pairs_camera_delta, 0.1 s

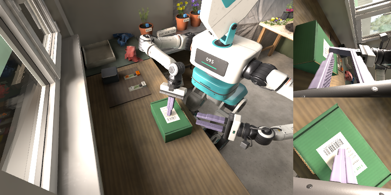R 126 87 881, -7 87 49, -88 -28 38, 0. L 253 103 759, -87 -21 44, -14 -76 -63, 40. Base. Camera 818, -10 -67 -73

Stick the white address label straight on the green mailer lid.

R: position x=+4 y=+5 z=-18 | L: position x=+0 y=+0 z=+0 rotation rx=+0.0 ry=-0.1 rz=+0.1 | base forward=+0 left=+0 turn_left=+0.0
